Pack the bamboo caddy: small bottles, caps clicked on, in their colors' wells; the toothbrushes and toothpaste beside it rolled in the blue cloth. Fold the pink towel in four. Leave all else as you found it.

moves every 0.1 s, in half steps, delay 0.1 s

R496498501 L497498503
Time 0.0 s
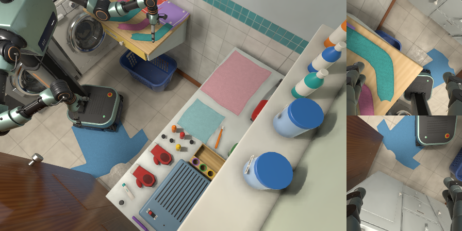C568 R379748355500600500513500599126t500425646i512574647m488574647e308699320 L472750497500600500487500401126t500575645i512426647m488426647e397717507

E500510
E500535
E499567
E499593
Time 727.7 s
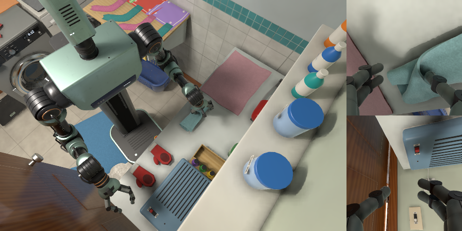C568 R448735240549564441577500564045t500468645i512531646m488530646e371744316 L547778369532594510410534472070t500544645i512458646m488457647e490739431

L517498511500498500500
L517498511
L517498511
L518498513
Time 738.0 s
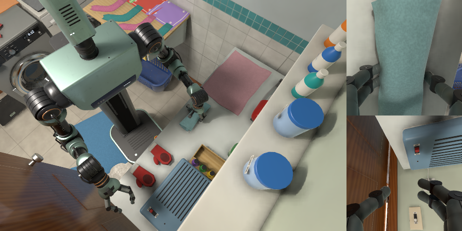C568 R448735240549564441577500564045t500468645i512531646m488530646e371744316 L535789366500600500423500564064t500540645i512460646m488458646e494737434

Lt500505500i500496500m500497500
Li500496500
Li500496500
Li500498500
hold
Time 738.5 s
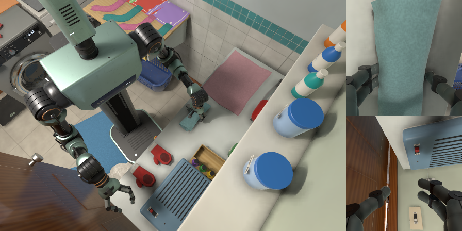C568 R448735240549564441577500564045t500468645i512531646m488530646e371744316 L535789366500600500423500564072t500545645i512456646m488456646e494737434

Lt500499500i500500501m500501500
L497500500t500495500i500503500m500504500
Lt500490500i500507500m500507500
Lt500485498i500512499m500511499
Lt500486498i500513499m500511499
L499498502t500488498i500512499m500511499
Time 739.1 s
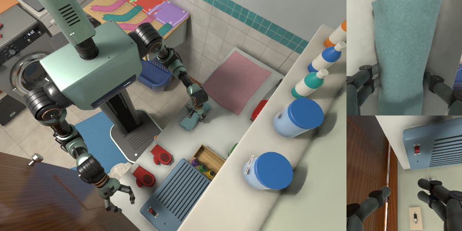C568 R448735240549564441577500564045t500468645i512531646m488530646e371744316 L535789366500600500423500564058t500537645i512460646m488462646e494737434

L499498502t500492499
Lt500495500i500506500m500507500
L499500502t500496500i500504500m500506500
Lt500497500i500503500m500505500
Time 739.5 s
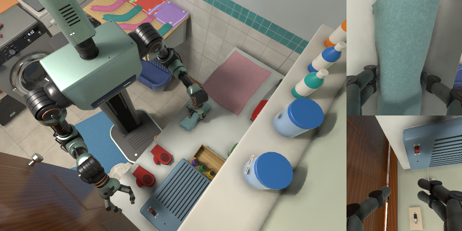C568 R448735240549564441577500564045t500468645i512531646m488530646e371744316 L535789366500600500423500564051t500534645i512466646m488465646e494737434

Lt500496500i500503500
Lt500491499i500507499m500508499
L499498502t500487497i500510498m500512498
Lt500486497
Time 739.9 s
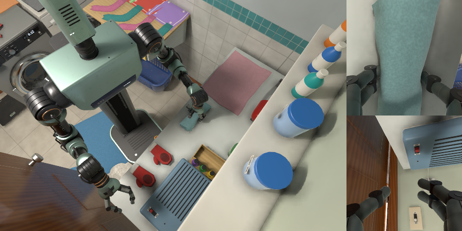C568 R448735240549564441577500564045t500468645i512531646m488530646e371744316 L535789366500600500423500564051t500534645i512466646m488465646e494737434

L499500502i500510498
Lt500490498i500509499m500509499
Lt500492498i500508499m500508499
Lt500492499i500508500m500508500
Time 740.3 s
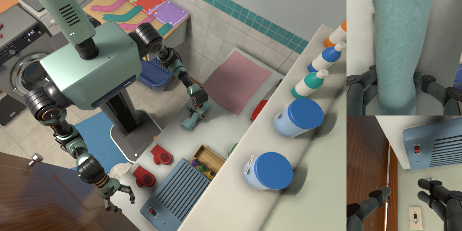C568 R448735240549564441577500564045t500468645i512531646m488530646e371744316 L535789366500600500423500564030t500523643i512475645m488475645e494737434

Lm500508499
Lt500492498i500506499
Lt500491498i500507499m500508499
L499500502m500508498
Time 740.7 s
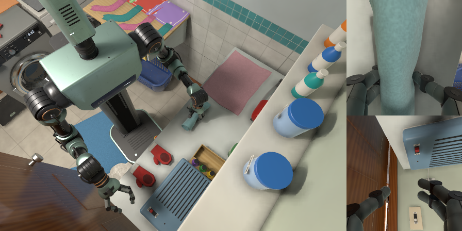C568 R448735240549564441577500564045t500468645i512531646m488530646e371744316 L535789366500600500423500564026t500521644i512479645m488478645e494737434

Lt500490497
L499500502i500507498m500509498
Lt500489497
L499500502i500507498
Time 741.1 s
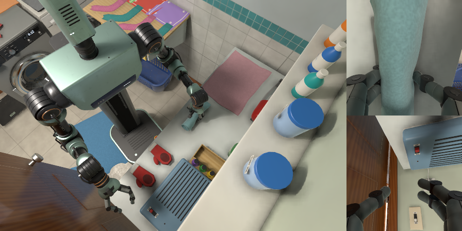C568 R448735240549564441577500564045t500468645i512531646m488530646e371744316 L535789366500600500423500564025t500522644i512480646m488478646e494737434

hold
hold
L499498502m500509498
Li500508498
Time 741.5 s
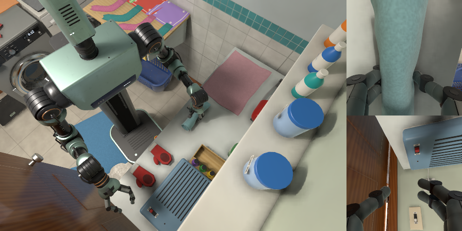C568 R448735240549564441577500564045t500468645i512531646m488530646e371744316 L535788366500600500423500564025t500521644i512480645m488478646e494737434

hold
Lt500488496
L499500502
hold
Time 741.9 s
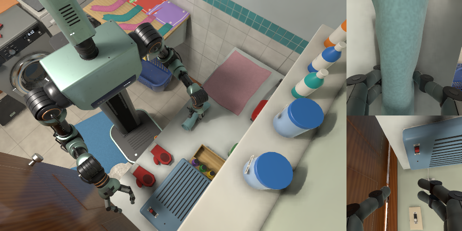C568 R448735240549564441577500564045t500468645i512531646m488530646e371744316 L535788366500600500423500564025t500522645i512480645m488479646e495737434

hold
Lt500490497i500506499
L500502500t500492498i500505499m500507498
Lt500494499i500503500m500505499
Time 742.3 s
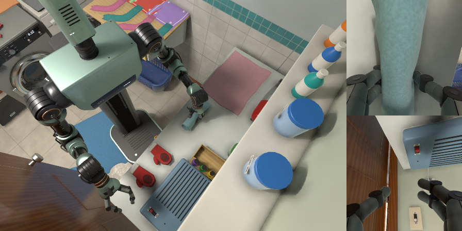C568 R448735240549564441577500564045t500468645i512531646m488530646e371744316 L535788366500600500423500564025t500522645i512480646m488479646e494737434

L499502502t500495499m500504499
Lt500495499i500502500
Lt500496499
Lm500503499
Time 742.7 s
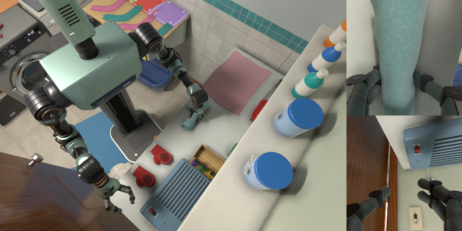C568 R448735240549564441577500564045t500468645i512531646m488530646e371744316 L535788366500600500423500564026t500522645i512480646m488478646e494737434

Li500502499
hold
L499504502m500503500
Lt500497499i500502500
hold
Li500502500
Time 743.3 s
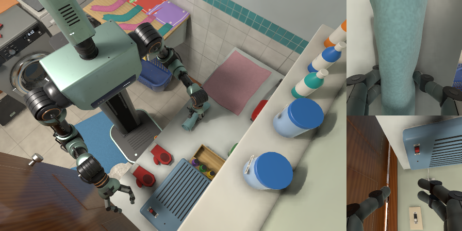C568 R448735240549564441577500564045t500468645i512531646m488530646e371744316 L535789366500600500423500564026t500522645i512479646m488478647e494737434

hold
hold
Lt500493499i500505499m500505499
Lt500486496i500510497m500511497
